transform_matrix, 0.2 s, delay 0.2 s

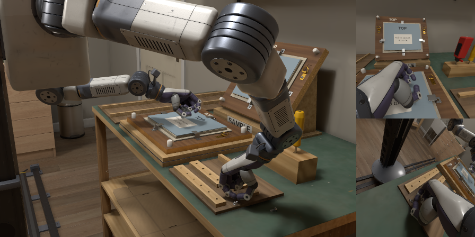R 418 -304 18, 3 -7 -100, -44 90 -7, 0, tips 17 38 106, 19 53 107, 6 44 68, -10 42 60, -21 40 55. L 527 113 109, 29 -62 -73, -96 -17 -24, 4, tips 17 -33 107, 18 -61 108, 7 -43 74, -10 -40 66, -22 -39 59. Base. Camera -82 -974 493, 43 85 -30, 89 -45 0
right matrix: -0.899 -0.438 0.030 0.418 -0.439 0.896 -0.066 -0.304 0.002 -0.072 -0.997 0.018; gripper: 0.000; thumb: 0.017 0.038 0.106; index: 0.019 0.053 0.107; middle: 0.006 0.044 0.068; ring: -0.010 0.042 0.060; little: -0.021 0.040 0.055
left matrix: -0.021 -0.957 0.291 0.527 -0.765 -0.172 -0.620 0.113 0.643 -0.235 -0.729 0.109; gripper: 0.004; thumb: 0.017 -0.033 0.107; index: 0.018 -0.061 0.108; middle: 0.007 -0.043 0.074; ring: -0.010 -0.040 0.066; little: -0.022 -0.039 0.059
base: 0.000 0.000 0.000

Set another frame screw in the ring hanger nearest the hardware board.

right matrix: -0.892 -0.453 0.003 0.417 -0.453 0.892 -0.009 -0.304 0.001 -0.009 -1.000 0.006; gripper: 0.006; thumb: 0.017 0.032 0.107; index: 0.017 0.062 0.108; middle: 0.006 0.044 0.071; ring: -0.010 0.039 0.064; little: -0.021 0.039 0.060
left matrix: -0.021 -0.957 0.291 0.527 -0.765 -0.172 -0.620 0.113 0.643 -0.235 -0.729 0.108; middle: 0.007 -0.044 0.073; ring: -0.010 -0.040 0.065; little: -0.021 -0.039 0.059
